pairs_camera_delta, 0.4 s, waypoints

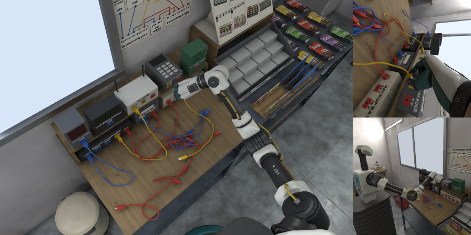R 5 -114 1186, -49 -8 87, -74 57 -36, 1, tips 15 36 124, 17 59 126, 7 45 62, -10 43 56, -22 42 51. Base. Camera 1967, 5 -50 -86

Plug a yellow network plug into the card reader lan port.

position x=-7 y=-6 z=+4 rotation rx=+0.8 ry=-0.5 rz=+2.3 grip=-1 thumb thumb_x=+3 thumb_y=+12 thumb_z=-4 index index_x=+1 index_y=-14 index_z=-5 middle middle_x=+0 middle_y=+0 middle_z=+0 ring ring_x=+0 ring_y=+0 ring_z=+0 little little_x=+1 little_y=-1 little_z=+0 | base forward=+0 left=+0 turn_left=+0.0
